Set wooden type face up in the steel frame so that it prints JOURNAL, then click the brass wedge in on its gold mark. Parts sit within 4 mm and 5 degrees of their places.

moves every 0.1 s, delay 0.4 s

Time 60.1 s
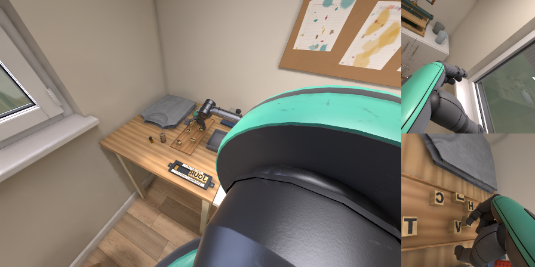C543 R506633414529594521441501580026t515518624i515575626m506544574r490540566l478540559e568574327 L367497192411523539536486592096t515512623i521394624m504394625r487393622l472396602e424528127 E448542

R505509535510483493500
R503508524508488495500
R501507514506492497500
R500505506503495499500
hold
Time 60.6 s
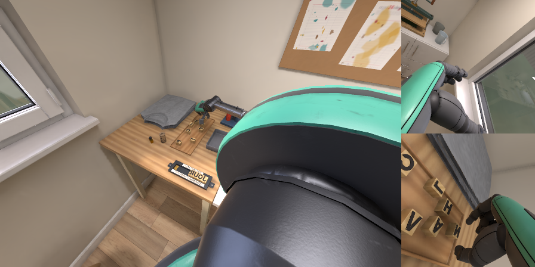C543 R511636440530582549415500553026t515518624i515575626m506544574r490540566l478540559e556572334 L367497192411523539536486592096t515512623i521394624m504394625r487393622l472396602e424528126 E448542

hold
hold
hold
hold
hold
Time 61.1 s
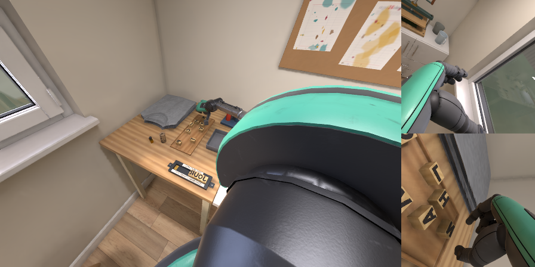C543 R511637444528579555411500545026t515518624i515575626m506544574r490540566l478540559e552572336 L367497192411523539536486592096t515512623i521394624m504394625r487393622l472396602e424528127 E448542

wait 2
R498504500
R496509501
R497514501
R498515501t500502500i500497500
R499514499t500508500i500494500
R500509500t500510500
R501506500t500503500i500494500
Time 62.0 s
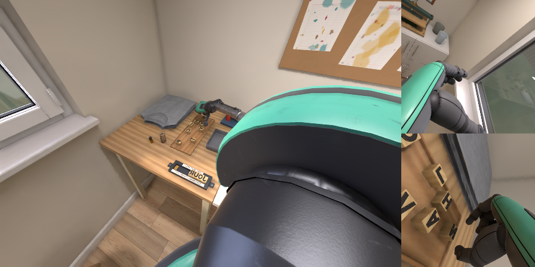C543 R510640444528579555411500545026t515518624i515575626m506544574r490540566l478540559e549574336 L367497192411523539536486592096t515512623i521394624m504394625r487393622l472396602e424528127 E448542

R500504500t500503500i500495500
Rt500501500i500497499
Rt501507498i501494498m500500499r500500498l501500499
Rt501512497i502490497m500500497r500500497l501500497
Rt501513497i502489497r500500497
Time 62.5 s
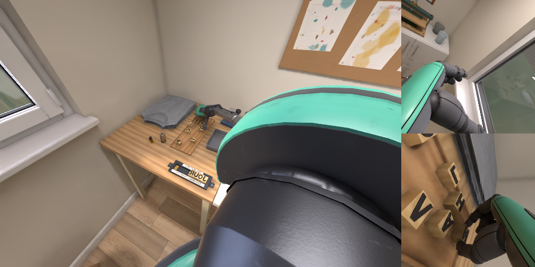C543 R510645445528579555411500545016t515525624i515569626m506544574r490540566l478540559e544575335 L367497192411523539536486592096t515512623i521394624m504394625r487393622l472396602e424528127 E448542

Ri501488497m500500497r500500497l501500497
Rm500500497r500500497
R501499500m500500497r500500497l500500498
Rm500500497r500500497l500500498
hold
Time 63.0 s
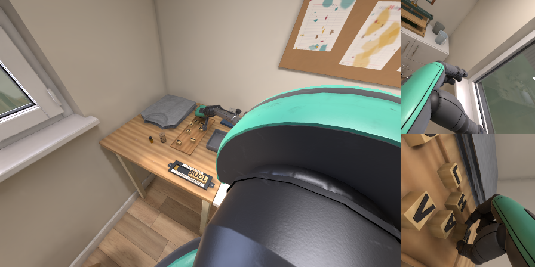C543 R510646445528579555411499545013t515527624i516567625m507544571r490540563l479540557e544575335 L367497192411523539536486592096t515512623i521394624m504394625r487393622l472396602e424528127 E448542

Rm500500497r500501497l500501498
hold
Rm500500497l500501498
R500494500
R500483500m500501498r499501499l500501499
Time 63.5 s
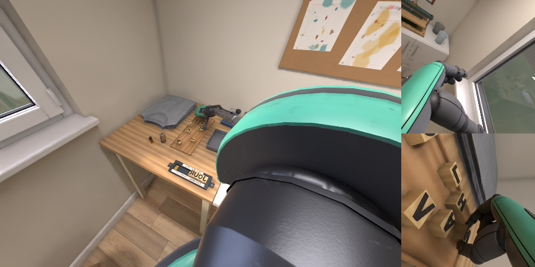C543 R510646445528579555411500545014t515527624i515567625m507544566r490540558l479540553e545575335 L367497192411523539536486592096t515512623i521394624m504394625r487393622l472396602e424528127 E448542

R500476499500499500500
R500476495500497500500
R499481486500494500500r500502499
R497489476500490500500
R495495464500484500500
R493497453501479501500
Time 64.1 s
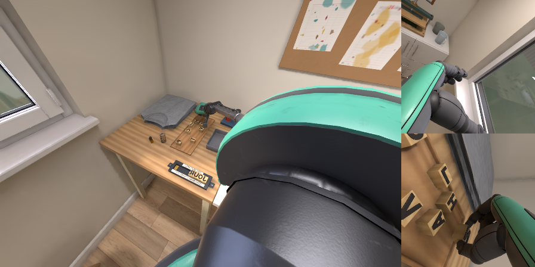C543 R510639444527579555410500544014t515527624i515567625m507545563r490541556l478542551e552572335 L367497192411523539536486592096t515512623i521394624m504394625r487393622l472396602e424528127 E448542

R492499449500478501500
R493500454499481500500
R495500461500484499500
R495500461500483499500
R495500457500481500500
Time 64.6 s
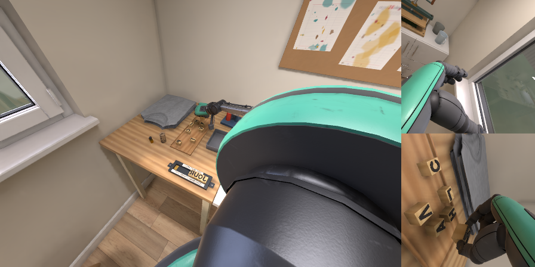C543 R507635426511578561402500519014t515527624i515567625m507545563r490543556l478542551e571559333 L367497192411523539536486592096t515512623i521394624m504394625r487393622l472396602e424528127 E448542

R496499454500479500500
R496498451500478500500e521522470
R493499449500476500500e516518473
R491500447500476499500e513514476
R490501447500476499500e510510481
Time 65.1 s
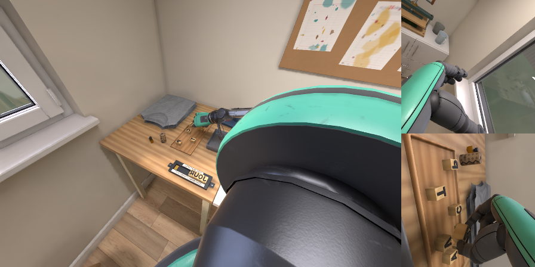C543 R501635402490579561401500484014t515527624i515567625m507545563r490543556l478542551e582558324 L367497192411524539536486592096t515512623i521394624m504394625r487393622l472396602e424528126 E448542

R490503446500475500500e507508485
R490503446500475500500e505505489
R489504447500475500500e503503493
R489506449499476500500e500502498
R490505456499479500500e499501501
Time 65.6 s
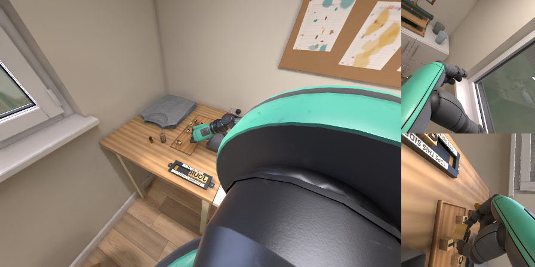C543 R496635374465579551418500443014t515527624i515567625m507545563r490543556l478542551e589564313 L367497192411523539536486592096t515512623i521394624m504394625r487393622l472396602e424528127 E448542

R492505465499483500500e498500503
R494505476499489500500
R496503486500493500500
R499502493
hold
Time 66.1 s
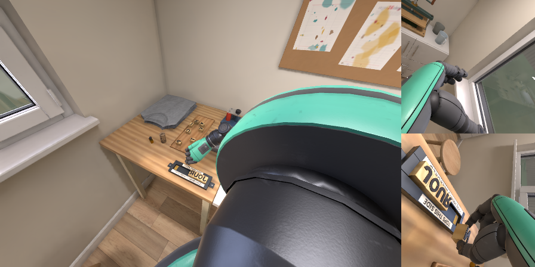C543 R490637347447579532448500415014t515527624i515567625m507545563r490543556l478542551e590565311 L367497192411523539536486592096t515512623i521394624m504394625r487393622l472396602e424528127 E448542

R500500500
hold
R500500500
R502501498500499500500
R503502496
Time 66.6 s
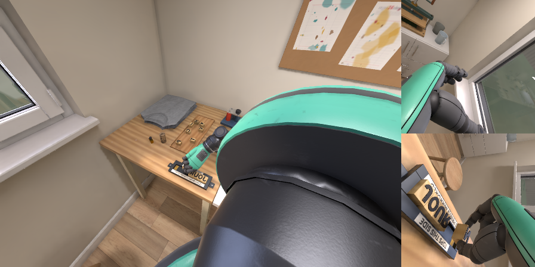C543 R489639341445579527455500410014t515527624i515567625m507545563r490543556l478542551e589565312 L367497192411523539536486592096t515512623i521394624m504394625r487393622l472396602e425528126 E448542

R503502496500499500500
R502503497500499500500
R501504499
R501505500
R500505500
R500505500
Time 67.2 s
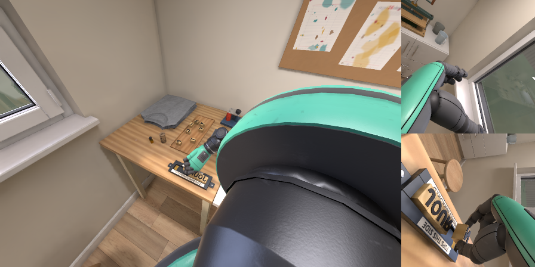C543 R490640340444579527457500410014t515527624i515567625m507545563r490543556l478542551e590566311 L367497192411523539536486592096t515512623i521394624m504394625r487393622l472396602e424528127 E448542

R500505500
R500505500
R500505500
R500505500
R500505500
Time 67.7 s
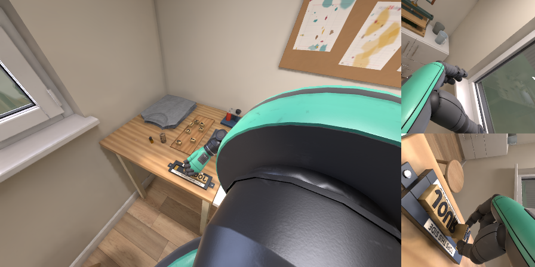C543 R490643340444579526457500410014t515527624i515567625m507545563r490543556l478542551e589567311 L367497192411523539536486592096t515512623i521394624m504394625r487393622l472396602e425528126 E448542

R501504499
R502504499
R502505499
R501504499t500511497i502490498
R501502499t500505499i501496499
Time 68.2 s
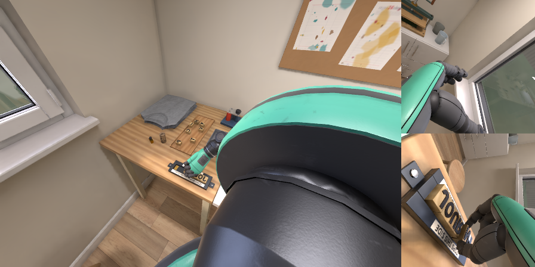C543 R490645340444579526457500410014t515527624i515567625m507545563r490543556l478542551e588569311 L367497192411523539536486592096t515512623i521394624m504394625r487393622l472396602e425528126 E448542

R501500500t501500500i500500499
Rt501499500i500501500
Rt501498500i500501500
Rt501498500i500502500
Rt500496500i500504500
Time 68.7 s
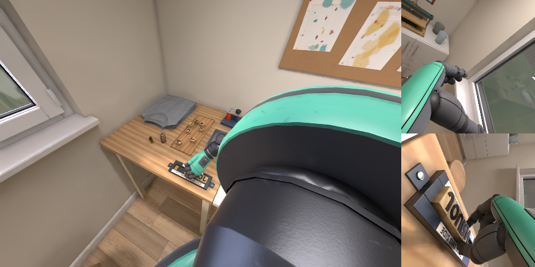C543 R491647339444579526457500410015t515526624i515568625m507545563r490543556l478542551e588569310 L367497192411523539536486592096t515512623i521394624m504394625r487393622l472396602e425528126 E448542

Rt500493500i500506500m500499505r500498504l500498504
Rt500493500m500499506r500499504l500499503
R500498500t500496500i500504500m500500506r500498507l501498505
R500493500t500499501i501502501m500500506l500500503e502494502
R501487502t500501500m500500505r500500503l500500503e504491502
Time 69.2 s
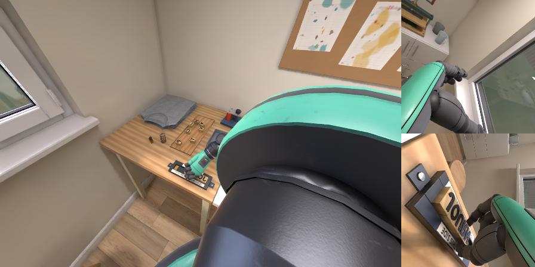C543 R491647339444579526457500410022t515522624i515573625m507544564r490542557l478541552e588569310 L367497192411523539536486592096t515512623i521394624m504394625r487393622l472396602e425528126 E448542

R503483508500504500500i500499500r500500502l500500502e506490500
R503481515499510499500m499500502r500500502
R505482526498517498500l501500501
R507484537498523498500m500500501r500500502l501500501e504498494
R509487547497529498500e502501495
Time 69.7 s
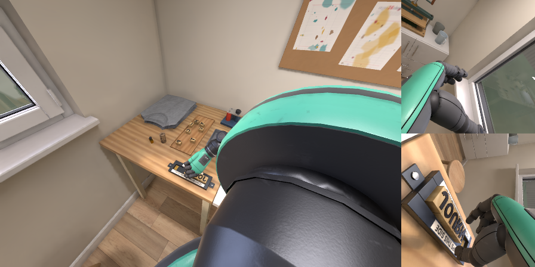C543 R492642341445579528455500411026t515519624i515576626m507544573r490541564l478540558e590566310 L367497192411523539536486592096t515512623i521394624m504394625r487393622l472396602e424528127 E448542

R510490554496534497500e499502500
R510494557496536497500l500499501e495501507
R509497558496536498500e493493517
R508498559495536500500e489483527
R508499559495536500500e484479533
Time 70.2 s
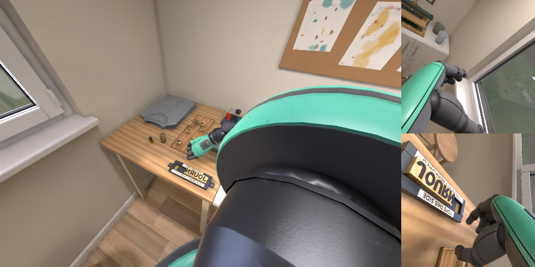C543 R496635362466583544421499439026t515519624i515575625m506544574r490541566l479540559e591565309 L367497192411523539536486592096t515512623i521394624m504394625r487393622l472396602e424528127 E448542

R507499559495535500500e479480534
R507501557495534501500e475492530
R507502553496531502500
R507503548496528501500
R507505544496526501500
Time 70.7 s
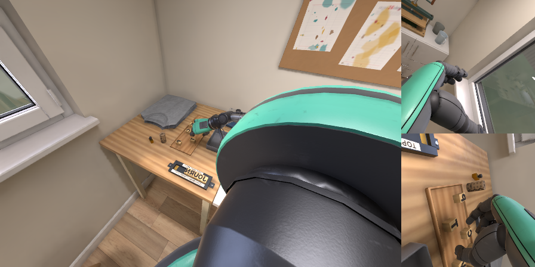C543 R502635394501588547400500501026t515519624i515575625m506544574r490540566l479539560e584557323 L367497192411523539536486592096t515512623i521394624m504394625r487393622l472396602e424528127 E448542

R506506542497525501500
R505507536497522501500
R503506527498516501500
R502505517499510500500
R501503507500505499500
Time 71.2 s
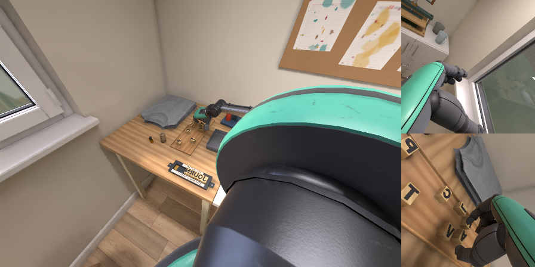C543 R507636420520592535414499552026t515519624i515575625m506544574r490540566l479539560e570567330 L367497192411523539536486592096t515512623i521394624m504394625r487393622l472396602e424528127 E448542

hold
hold
hold
R498505502500499500500
R496509503t501504500i501495500m500500499r500500499l500501499
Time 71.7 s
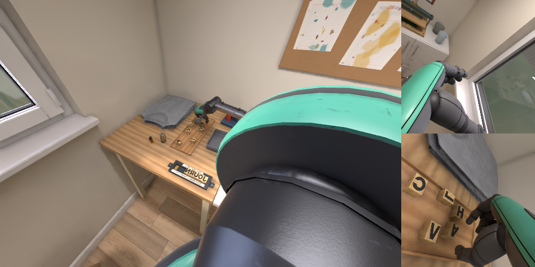C543 R508638428525592529425500566026t515519624i515575625m506544574r490540566l479539560e561573331 L367497192411523539536486592096t515512623i521394624m504394625r487393622l472396602e424528127 E448542

R496512502500499500500t500501500i500498500m499500500l500501500
R498513500t500503500i500496500
R500512499500499500500t500501500i500499500m500500501l501500500
R500509500t500503500i500496500
R500505500t500503500i500496500
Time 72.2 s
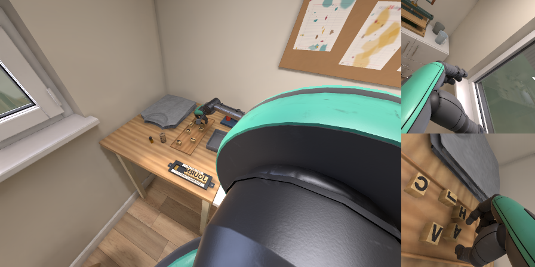C543 R507641428525592529424500565022t515521624i515573625m506544574r490540566l478539559e559575331 L367497192411524539536486592096t515512623i521394624m504394625r487393622l472396602e424528126 E448542

R499503500t500504500i500496500
R500502500i500496500r500500501
Rt500503500
Rt500502500i500497499
Rt501507499i501493498m500500498r500500498l500500499
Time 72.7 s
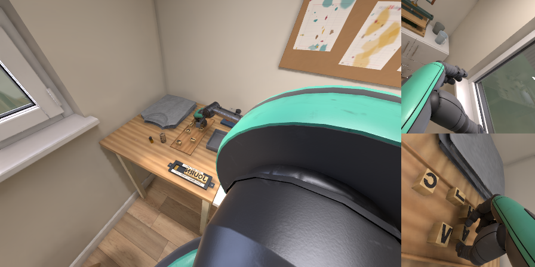C543 R507645428525592529423500564017t515524624i515569625m506543575r490540566l479539559e557577331 L367497192411523539536486592096t515512623i521394624m504394625r487393622l472396602e424528127 E448542

R500498500t501511497i501488497m500500497r500500497l500500497
R500489500t501512497m500500497r500500497
R500479500t501513497i502488497m500500497r500500497l501500497
R500475496500497500500i502488497m500500497r500500497
R499478490500494500500m500500497r500500497l501501498
R496486479501488500500t501512497m500500497r500500497l500500498
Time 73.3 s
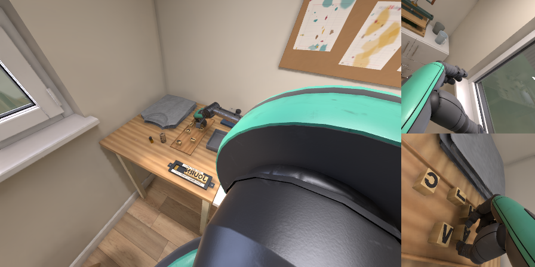C543 R507645428525592529423500564014t515526624i515566625m506544572r490540564l479539557e557576331 L367497192411523539536486592096t515512623i521394624m504394625r487393622l472396602e424528127 E448542

R493495467501480500500
R490499455500472500500m500500497r500501497l500500498
R488498445500467500500e529465496
R487499440500464500500m500500497l500501498e525474492
R487500440500464500500r499501499e520496485
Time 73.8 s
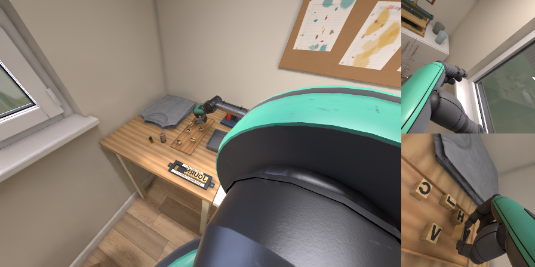C543 R506635422521592533415500553014t515526624i516566625m506544568r490540560l479540554e569568330 L367497192411523539536486592096t515512623i521394624m504394625r487393622l472396602e424528127 E448542

R487500441500464500500e517511480
R487499441500463500500m500501499r500501499l500501499
R486500441500463499500
R485500442500463500500
R484503441499462500500e498505499
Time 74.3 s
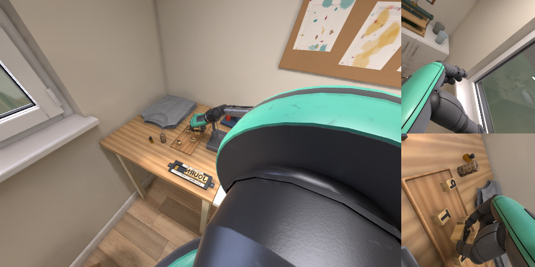C543 R498636392498592539400500494014t515526624i516566625m506544564r490541557l479541551e581560324 L367497192411523539536486592096t515512623i521394624m504394625r487393622l472396602e424528127 E448542

R484505442499463500500e494501506
R485505450499468500500
R488506459499473500500
R491505471500481500500
R494504481500488500500
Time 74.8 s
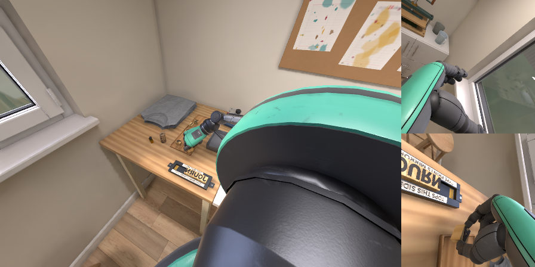C543 R489636360474592529427500432014t515526624i516566625m506545563r490542556l478542551e583564321 L367497192411523539536486592096t515512623i521394624m504394625r487393622l472396602e424528127 E448542

R497502491499494500500
hold
hold
hold
R500500500
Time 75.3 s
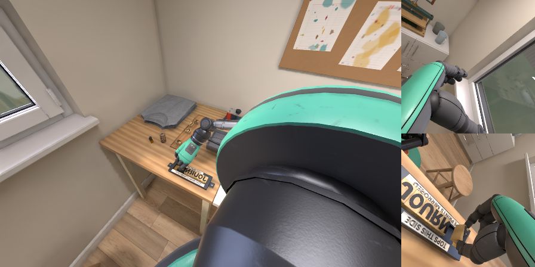C543 R485639343465592517456500410014t515526624i516566625m506545563r490542556l478542551e579565324 L367497192411523539536486592096t515512623i521394624m504394625r487393622l472396602e424528127 E448542

R502501501500501500500
R503503502500502500500
R503504502
R502505501
R501505500
R500505500
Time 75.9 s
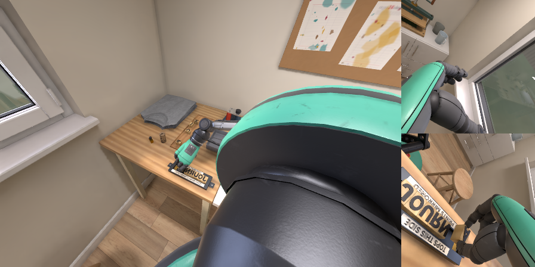C543 R485639343465592517456500410014t515526624i516566625m506545563r490542556l478542551e579566323 L367497192411523539536486592096t515512623i521394624m504394625r487393622l472396602e424528127 E448542

R500505500
R500505500
R500505500
R500505500
R501505499
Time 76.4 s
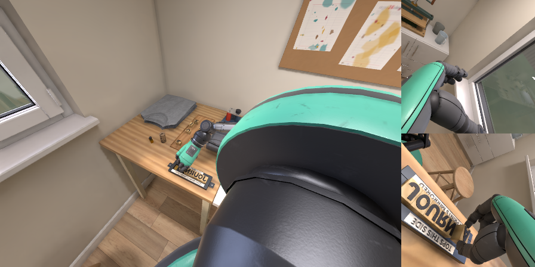C543 R486642343466592517455499411014t515526624i516566625m506545563r490542556l478542551e579567323 L367497192411523539536486592096t515512623i521394624m504394625r487393622l472396602e424528127 E448542

R502505499
R502505499
R502504499
Rt500506499i500494499
Rt501500500i500499500
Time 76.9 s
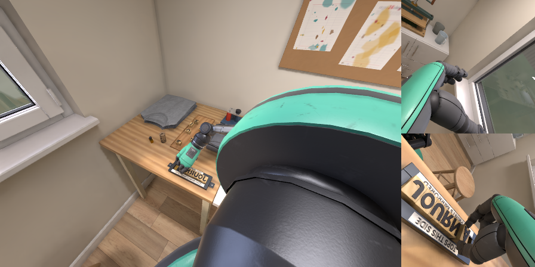C543 R486645343466592517455499411014t515527624i516566625m506545563r490542556l478542551e579569322 L367497192411523539536486592096t515512623i521394624m504394625r487393622l472396602e424528127 E448542

Rt500499500i500501500
Rt501498500i501501500
Rt500498500i500502500
Rt500498500i500503500
Rt500495500i500506500m500499504r500499504l500499503
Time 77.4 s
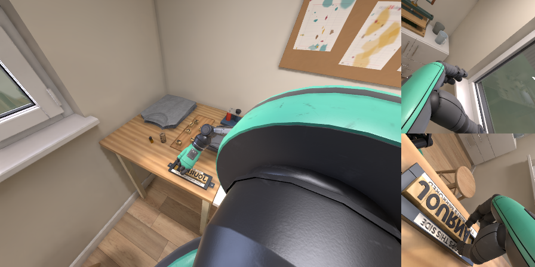C543 R486646343465592517455499411016t515525624i515567626m506545563r490542556l478542551e579569322 L367497192411523539536486592096t515512623i521394624m504394625r487393622l472396602e424528127 E448542

Rm500498507
Rm500499507r500497504l501498506
R500498500m500500506r500499505l500499503
R501492501t500499500m500501504
R501487502500501500500r500501503l500500502
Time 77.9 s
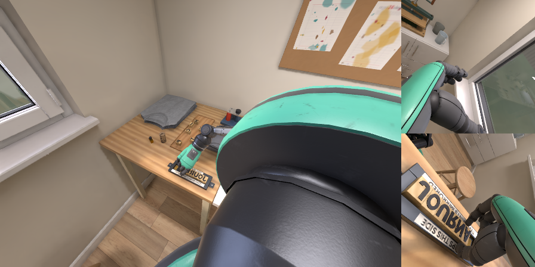C543 R486646343466592517455499411023t515520624i515574626m506543567r490541559l478541553e579569322 L367497192411523539536486592096t515512623i521394624m504394625r487393622l472396602e424528127 E448542

R500482506500506499500m500500502r500500502e505485504
R500481511498512497500e505483505
R500482519497520496500r500500501l500500502e505485504
R500485526495528495500e504487503
R499488533493535495500e501487505
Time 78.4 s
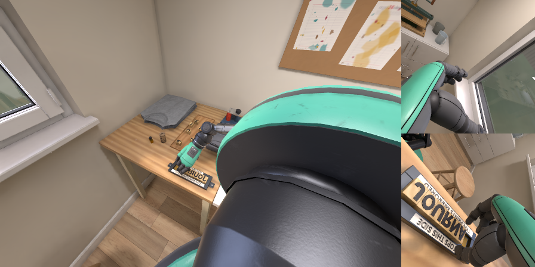C543 R487641344467593518452500412025t515519624i515575626m506544574r491540565l478539558e580566323 L367497192411523539536486592096t515512623i521394624m504394625r487393622l472396602e424528126 E448542

R499491538491540495500e498485508
R499496539490542496500l501500500e495484511
R499498540489542497500e491483514
R499499541489542499500e488480516
R499499541489543501500e486481516
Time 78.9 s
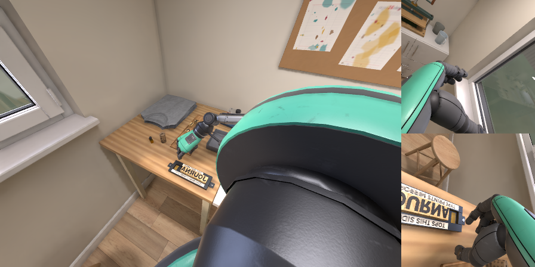C543 R487634358487597521414499450025t515519624i515575626m506543574r491540566l478539559e581558326 L367497192411523539536486592096t515512623i521394624m504394625r487393622l472396602e425528126 E448542

R500500541489543502500e489494510
R501500541489542504500e492512503
R502500541490542505500e494523498
R504501540491543506500
R505502540492543508500
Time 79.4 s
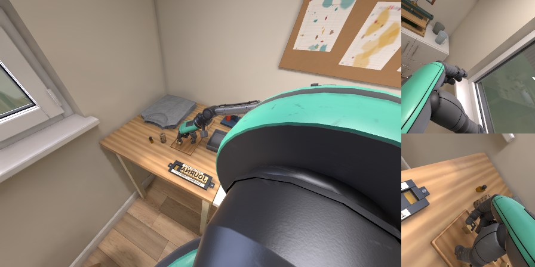C543 R487634380501600504404500526025t515519624i515575626m506543574r491540566l479539559e575550333 L367497192411523539536486592096t515512623i521394624m504394625r487393622l472396602e425528126 E448542

R504502540493543509500
R504504538494543509500
R504505537496543510500
R504506537498543510500
R503507535499542510500
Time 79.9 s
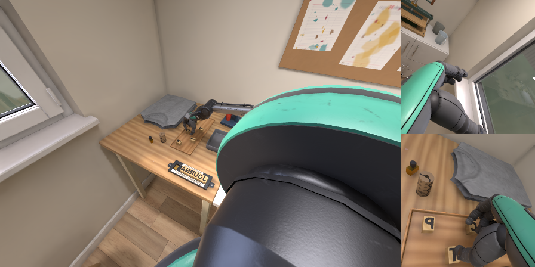C543 R489634401486599493450499587025t515519624i515575626m506543574r491540566l479539559e571564331 L367497192411523539536486592096t515512623i521394624m504394625r487393622l472396602e424528127 E448542

R502507530500537508500
R501507523501529506500
R500506516502521504500
R500505509502514503500
R500503504
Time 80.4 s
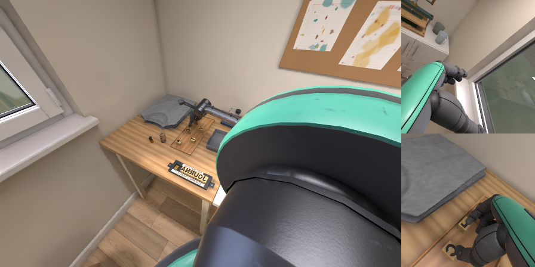C543 R490636421467594507523501597025t515519624i515575626m506543574r491540566l479539559e556581328 L367497192411523539536486592096t515512623i521394624m504394625r487393622l472396602e424528127 E448542

hold
hold
R500501500
R500504504
R501508507
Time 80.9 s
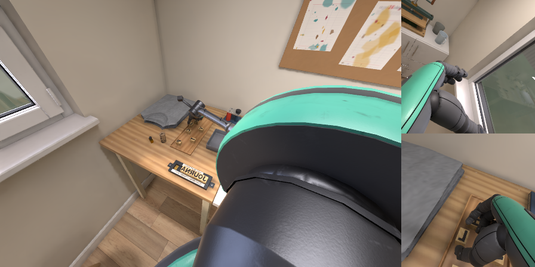C543 R490637426465592517544500590025t515519624i515575626m506543574r491540566l479539559e548584328 L367497192411523539536486592096t515512623i521394624m504394625r487393622l472396602e424528127 E448542

R501512506
R500513504t500503500i500497500
R500512501t500505500i500495500
R500508500500501500500i500495500
R500505500t500504500i500495500
R500503500t500504500i500495500
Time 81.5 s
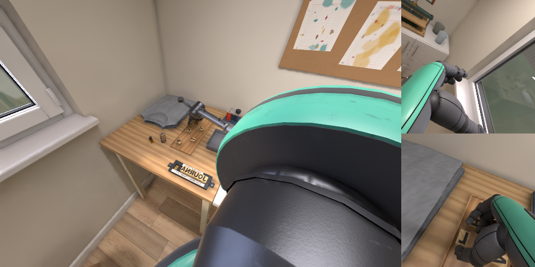C543 R490641429465592517544500590025t515519624i515575626m506543574r491540566l479539559e545585328 L367497192411523539536486592096t515512623i521394624m504394625r487393622l472396602e424528127 E448542

R500502500
Rt500499500i500499500
Rt500504499i500494498m500500499
Rt501509498i501490497m500500497r499500497l500500497
R500498500t501513497i501487497
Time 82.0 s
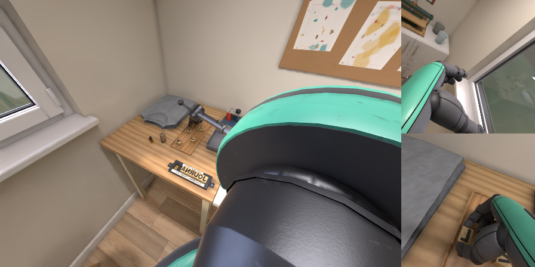C543 R490645429465592517544500590016t515525624i516568626m506543574r491540566l479539559e543585328 L367497192411523539536486592096t515512623i521394624m504394625r487393622l472396602e424528127 E448542

R500489500m500500497r500500497e506495503
R501479500t501513497m500500497r500500497l501501498
R500476496m500500497l501501498
R499479490m500500497r500500497l500501498
R498487480
